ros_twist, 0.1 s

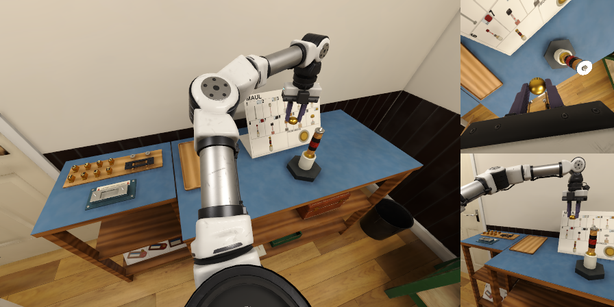R 843 -79 278, -1 0 -100, 14 -99 0, 32. Base. Head 13 44. Camera 250 19 632, 70 16 -69, 23 -97 0

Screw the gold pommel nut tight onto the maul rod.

twist: {linear: {x: 0.022, y: -0.201, z: 0.077}, angular: {x: 0.00, y: 0.03, z: 0.03}}
gripper: {position: 0.000}
cmd_vel: {linear: {x: 0.000, y: 0.000}, angular: {z: 0.00}}
head: {pan: 0.00, tilt: 0.00}
